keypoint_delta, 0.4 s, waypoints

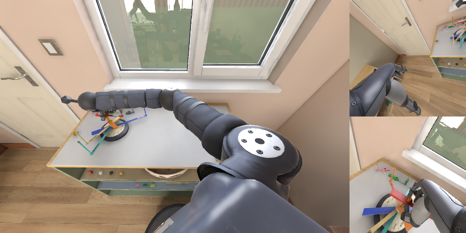R -379 464 456, -21 98 1, -2 -2 100, 11, tips 17 28 107, 18 64 108, 7 45 63, -10 43 56, -22 42 51. L -541 231 -106, 0 100 0, 71 0 -71, 96, tips 15 12 123, 21 -106 124, 4 -106 125, -13 -107 122, -28 -104 102. Base. Head -45 46. Camera 603, 0 72 70, 100 0 0

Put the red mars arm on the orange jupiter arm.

R500510500499500511499500489t500508496i502490495m500500500r500500500l500500500 L499500500 B500500500
